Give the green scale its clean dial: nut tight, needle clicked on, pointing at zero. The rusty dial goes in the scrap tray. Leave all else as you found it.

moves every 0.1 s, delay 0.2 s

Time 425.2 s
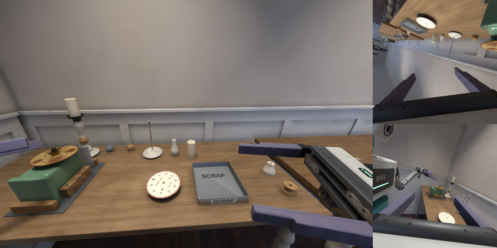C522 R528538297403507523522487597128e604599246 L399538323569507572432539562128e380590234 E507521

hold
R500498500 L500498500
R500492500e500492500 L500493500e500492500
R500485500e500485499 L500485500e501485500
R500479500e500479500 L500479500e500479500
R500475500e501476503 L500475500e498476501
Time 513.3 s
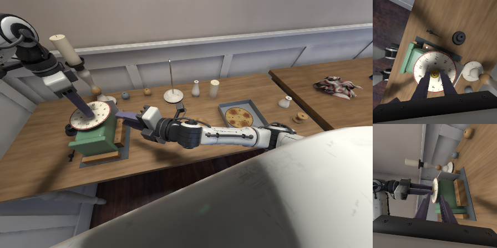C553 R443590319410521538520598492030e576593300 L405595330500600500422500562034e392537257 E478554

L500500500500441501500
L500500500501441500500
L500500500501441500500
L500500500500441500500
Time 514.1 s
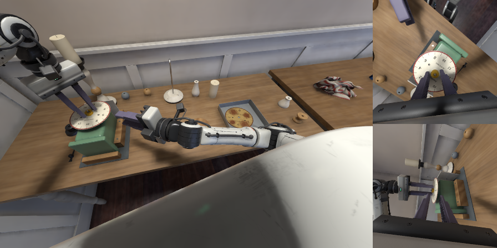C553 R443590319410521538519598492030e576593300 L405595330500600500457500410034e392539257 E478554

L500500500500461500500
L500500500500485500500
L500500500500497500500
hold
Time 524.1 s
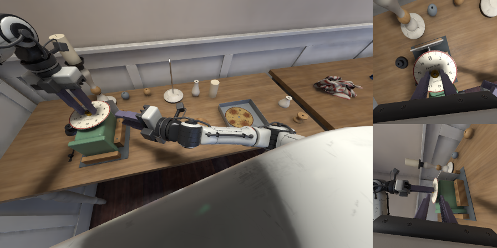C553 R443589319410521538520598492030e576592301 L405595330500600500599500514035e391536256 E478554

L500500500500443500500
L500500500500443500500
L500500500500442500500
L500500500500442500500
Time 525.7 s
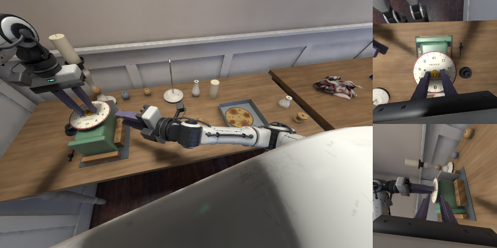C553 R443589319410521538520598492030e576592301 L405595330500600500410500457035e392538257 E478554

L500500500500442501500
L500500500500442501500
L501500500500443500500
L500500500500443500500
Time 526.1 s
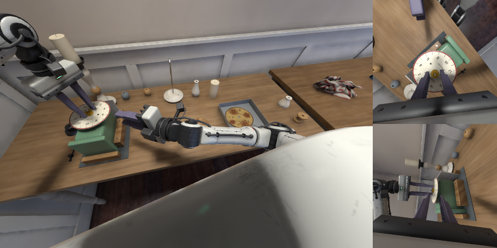C553 R443589319410521538520598492030e576592301 L405595330500600500475500403035e392539257 E478554

L500500500500443500500
L500500500500444500500
L500500500500462500500
L500500500500485500500
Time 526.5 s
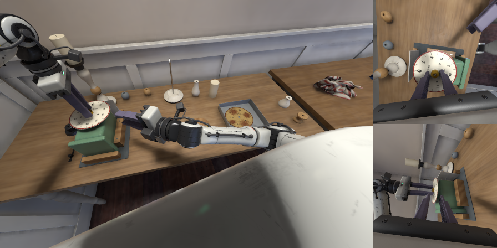C553 R443589319410521538520598492030e576592301 L405595330500600500558500418035e392540257 E478554

hold
hold
L500500500500501500465
hold
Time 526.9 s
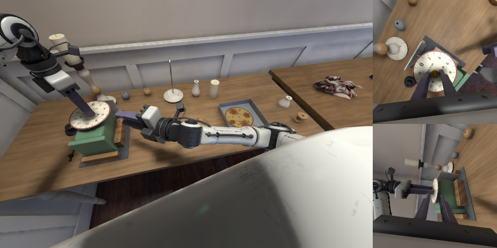C553 R443589319410521538520598492030e576592301 L405595330500600500582500443035e392540257 E478554

hold
hold
hold
hold
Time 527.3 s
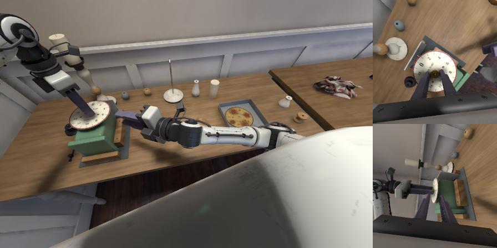C553 R443589319410521538520598492030e576592301 L405595330500600500582500442035e392540257 E478554

L500500500500509500500
L500500500500531500500
L500500500500549500500
L500500500500556500500
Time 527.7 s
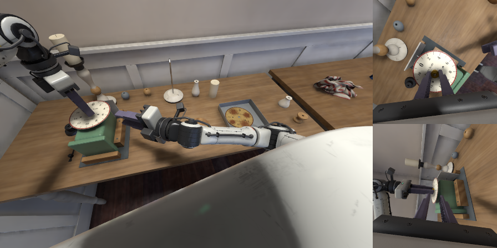C553 R443589319410521538520598492030e576592301 L405595330500600500578500438025e392540257 E478554

L500500500500557500500
L500500500500557500500
L500500500500558500500
L500500500500558500500
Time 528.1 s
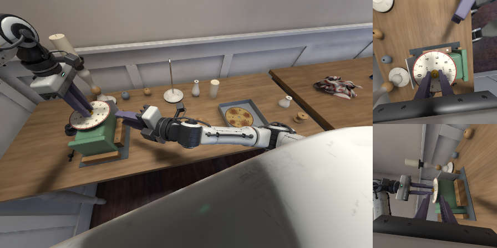C553 R443589319410521538520598492030e576592301 L405595330500600500510500401025e392539257 E478554

L500500500500557500500
L500500500500557500500
L500500500500557500500
L500500500500558500500
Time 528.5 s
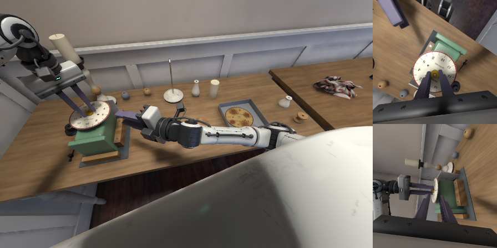C553 R443589319410521538520598492030e576592301 L405595330500600500431500428025e392539257 E478554

L500500500500558500500
L500500500500557500500
L500500500500557500500
L500500500500557500500
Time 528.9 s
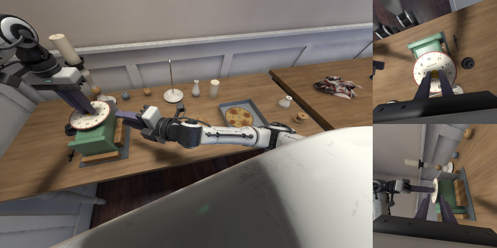C553 R443589319410521538520598492030e576592301 L405595330500600500400500507025e391538256 E478554

L500500500500557500500
L500500500500558500500
L500500500500558501500
L500500500500557501500
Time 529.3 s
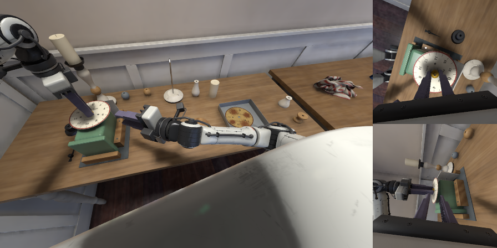C553 R443589319410521538520598492030e576592301 L405595330500600500441500580025e391537256 E478554

L500500500500557500500
L500500500500558500500
L500500500500558500500
L500500500500557500500
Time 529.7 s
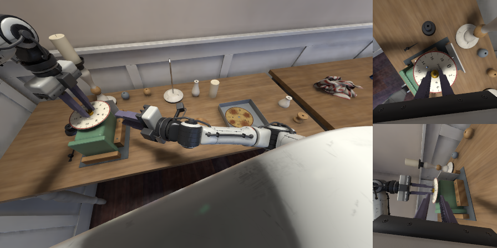C553 R443589319410521538520598492030e576592301 L405596330500600500523500597025e391537256 E478554

L500500500500557500500
L500500500500558500500
L500500500500550501500
L500500500500527501500
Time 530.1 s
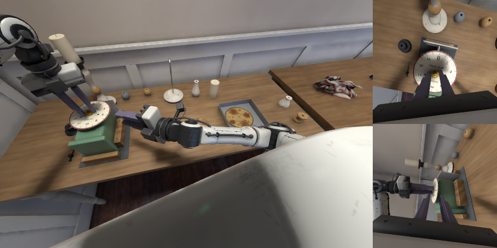C553 R443589319410521538519598492030e576592301 L405596330501600500589499546027e391536256 E478554

L500500500500509500500
hold
hold
L500500500500501500510
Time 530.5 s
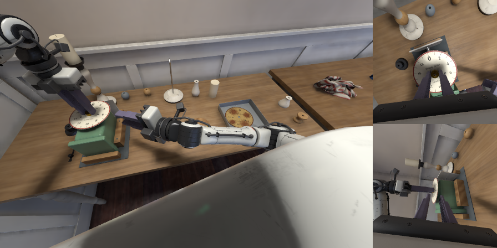C553 R443589319410521538519598492030e576592301 L405596330500600500600500502026e391536256 E478554

L500500500500501500508
hold
hold
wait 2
L500498500
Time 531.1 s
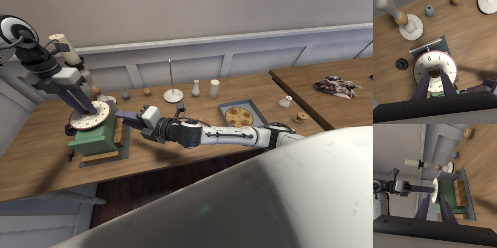C553 R443589319410521538520598492030e576592301 L405596330500600500600500501034e391536256 E478554

L500492500
L500485499500499500494
L499478498500498500500
L495478495501495500500
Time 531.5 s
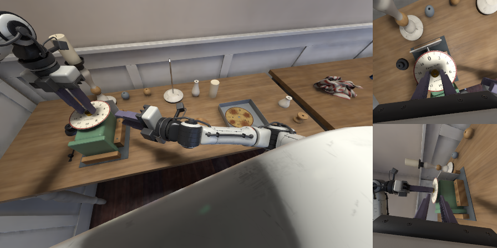C553 R443589319410521538520598492030e576592301 L405593330500600500600500501028e391535256 E478554

L488485491504488500500
L482494486506482500500
L478500482507478500500
L477502481507477501500
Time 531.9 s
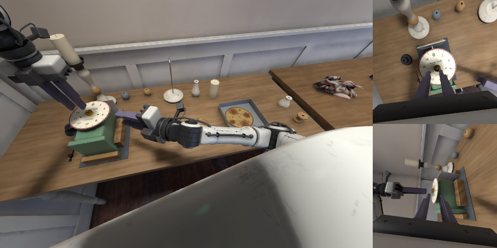C553 R443589319410521538519598492030e576592301 L401585327500600505599500514028e388532253 E478554

L476502480507476501500
L476501480508476500500
L476501480508476500500
L475502480507476500500e487501466
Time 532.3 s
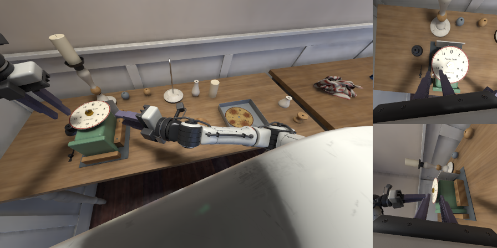C553 R443589319410521538519598492030e576592301 L391586318495599515588497548028e379534238 E478554

L476503480507476500500e490500469
L477504481506476500500
L479508482505475499500
L482514484503475497500
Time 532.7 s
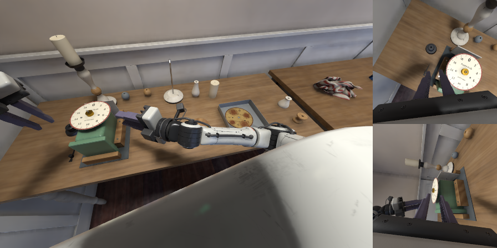C553 R443590319410521538520598492030e576593300 L381588309487596523564490576028e373536223 E478554

L486521486500475496500
L491527490497476494500
L496533493495477492500
L500536495493477491500
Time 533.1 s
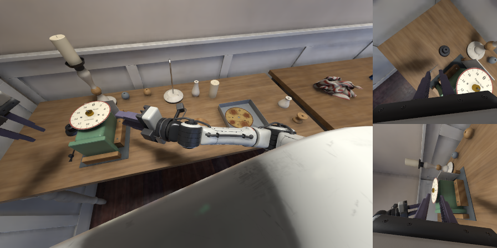C553 R443590319410521538520598492030e576593301 L374595303483596520531486594028e372538216 E478554

L502538497493478490500
L503538498493480490500
L502537498494483492500
L502532498496487495500
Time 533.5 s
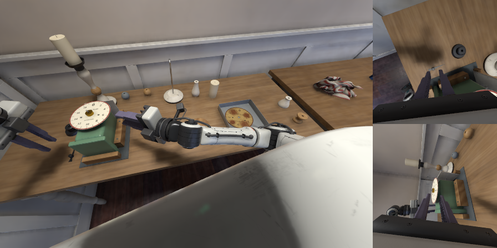C553 R443589319410521538520598492030e576593301 L373611301493600506496494600028e373543221 E478554

L501523499498493497500
L500513500
hold
L500501500
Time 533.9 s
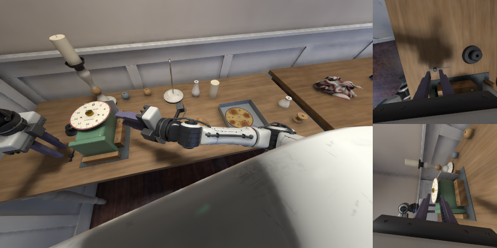C553 R443589319410521538520598492030e576593301 L374623300500600500479501598028e375548225 E478554

hold
hold
L500504500
L500509500
L500514500500499500500
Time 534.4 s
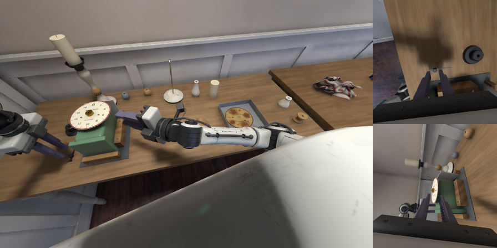C553 R443589319410521538519598492030e576593301 L374624300500600500480500598028e375549225 E478554

L500516500
L500515500
L500514500
L500512500
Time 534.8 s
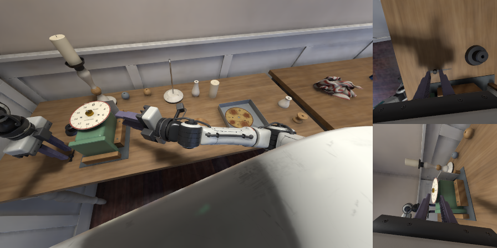C553 R443590319410521538520598492030e576593301 L374629300500600500479500598028e375551226 E478554

L500509500
L500505500
L500502500
hold
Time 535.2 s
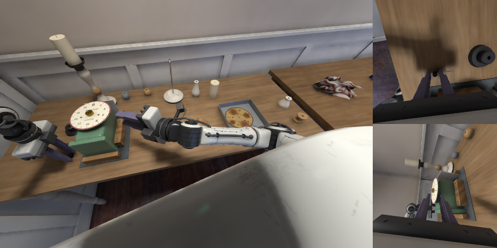C553 R443590319410521538520598492030e576593301 L374635300500600500479500598028e376553226 E478554

L500500500501500500472
hold
hold
hold
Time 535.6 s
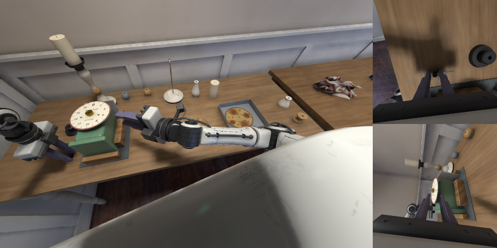C553 R443590319410521538520598492030e576593300 L374635300500600501479499598028e376553226 E478554

hold
hold
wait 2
L500493500
L500485500e498492500
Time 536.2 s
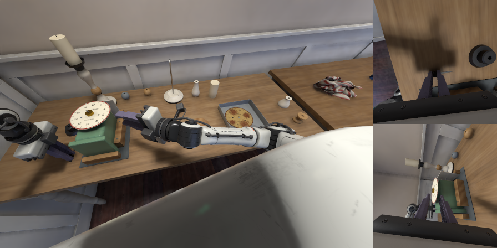C553 R443590319410521538520598492030e576593301 L374635300500600501479499598014e376553226 E478554

L500472501502500502500e496487495
L499461502504500504500e494483488
L498452502507499505500
L498448502509499506500
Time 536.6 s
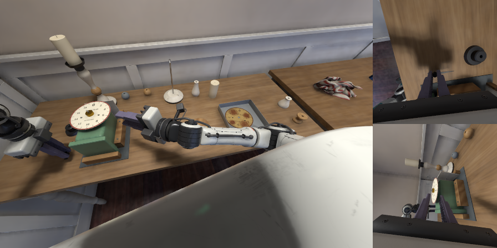C553 R443590319410521538519598492030e576593300 L374626300498600503479496598014e375550224 E478554

L498446502510500507500
L499447504509500507500
L503451508507500505500
L510457512504500504500
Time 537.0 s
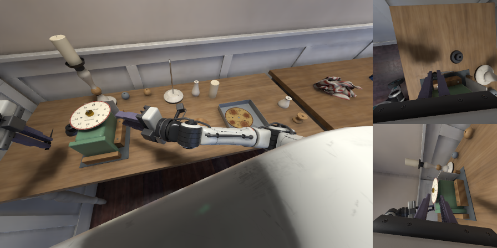C553 R443590319410521538519598492030e576593300 L373603301487598517479481596014e372542216 E478554

L520469520500500501500
L529481527496500497500
L536491531493500494500
L540498533492500494500
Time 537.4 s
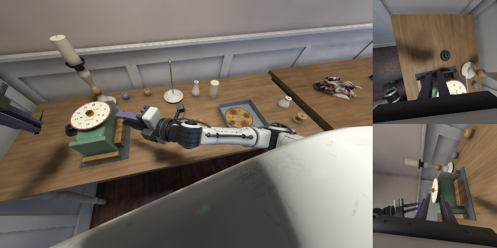C553 R443590319410521538519598492030e576593301 L379587308484597521480476595014e372537221 E478554

L540501534491500493500
L538501532491500493500
L531502526493500495500
L523505519495500496500
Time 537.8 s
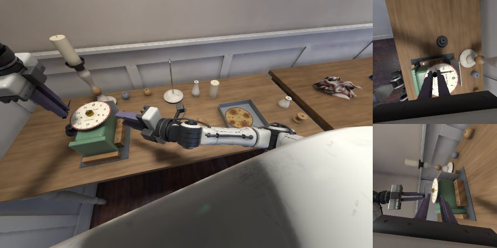C553 R443590319410521538520598492030e576593300 L396585323495600507478492597014e382535244 E478554

L513508511
L505511504
L501507501500499500500
L499502500
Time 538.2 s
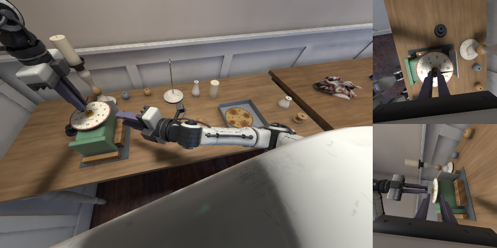C553 R443590319410521538519598492030e576593300 L405588330500600501478499598014e392535257 E478554

L500500500500500500500
hold
hold
L499502500
L499505499
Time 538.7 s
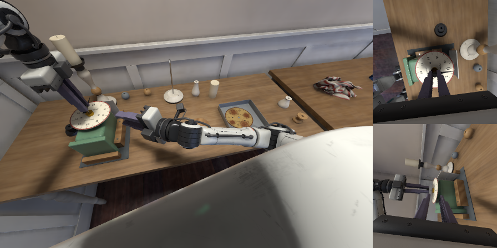C553 R443590319410521538520598492030e576593300 L405589330500600500478500597014e392536257 E478554

L499506499
L499506500500501500500
L500506500
L500506500
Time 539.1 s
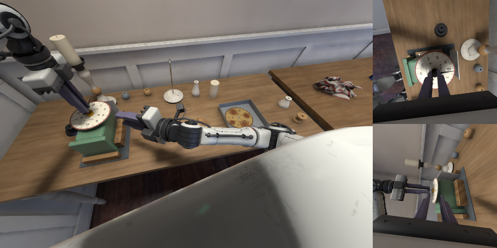C553 R443590319410521538520598492030e576593300 L405591330500600500478500597014e392536257 E478554

hold
hold
L500502500
L500504500
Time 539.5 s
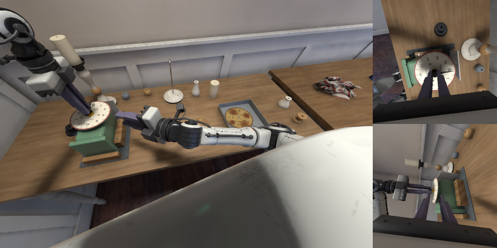C553 R443590319410521538519598492030e576593300 L405593330500600501478499598014e392537257 E478554

L500506500
L500509500
L500511500
L500514500
L500516500
L499518500
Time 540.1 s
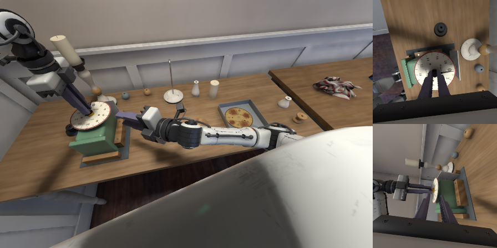C554 R437587323410521539519598492030e570590303 L399590334500600501480499598014e385535261 E478554

L499520500
L499502501
hold
hold
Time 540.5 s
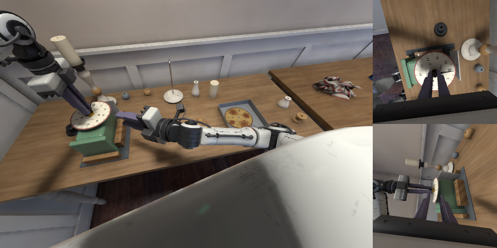C554 R437587323410521539519598492030e570590303 L399591335500600501479499598014e385535261 E478554

hold
hold
hold
L500500500
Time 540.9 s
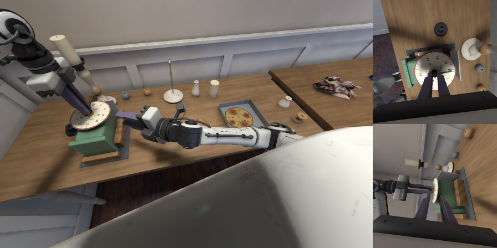C553 R443590319410521538519598492030e576593301 L405593330500600500478500598014e392537257 E478554

L500499500
L500498500
hold
hold
L500498500500500500522
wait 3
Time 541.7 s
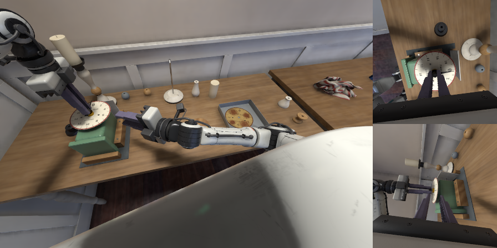C553 R443590319410521538520598492030e576593300 L405593330500600500478500598014e392537257 E478554

hold
hold
L500498500
L500493500
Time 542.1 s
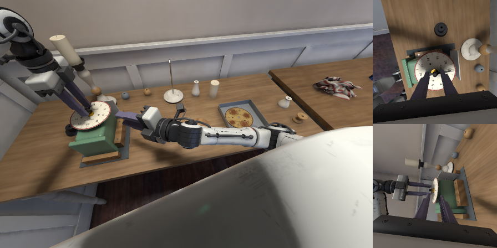C553 R443590319410521538520598492030e576593300 L405593330500600500478500598036e392537257 E478554

L500485500502500500534
L500476499504500501500
L500471498508500503500
L501472498512500504500
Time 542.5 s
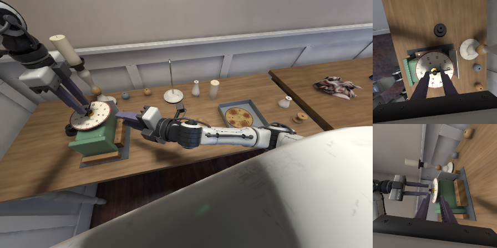C553 R443590319410521538519598492030e576593300 L405588330500600502478498598036e391536256 E478554

L501474497514500505500
L501475497515500505500
L501479497513500504500
L501485497509500502500
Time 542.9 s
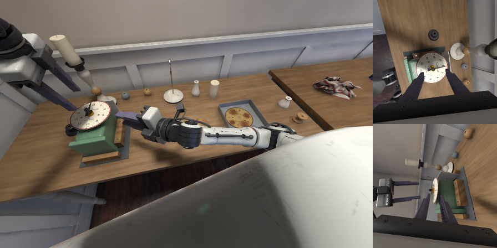C553 R443590319410521538519598492030e577593300 L405576329493598521479478595070e385532249 E478554

L501491499505500501500
hold
hold
L500501500500500500500
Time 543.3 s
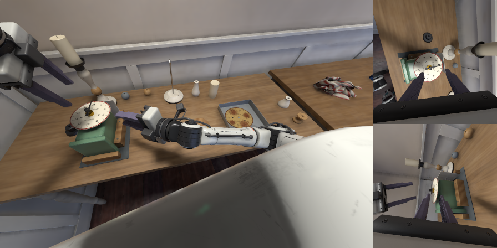C553 R443590319410521538520598492030e577593300 L406570328489594533480466592070e381531242 E478554

hold
hold
hold
hold
